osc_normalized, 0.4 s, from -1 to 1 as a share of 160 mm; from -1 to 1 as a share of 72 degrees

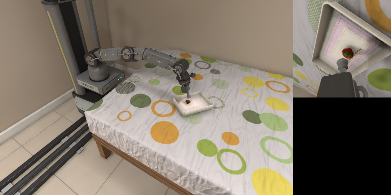R 810 -4 54, 41 -5 -91, -91 -3 -41, 40. Base. Camera 960 -761 674, -39 66 -65, 86 51 0

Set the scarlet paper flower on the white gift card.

[-0.203, -0.003, 0.472, 0.030, -0.081, 0.006, -1.00, 0.000, 0.000, 0.000]
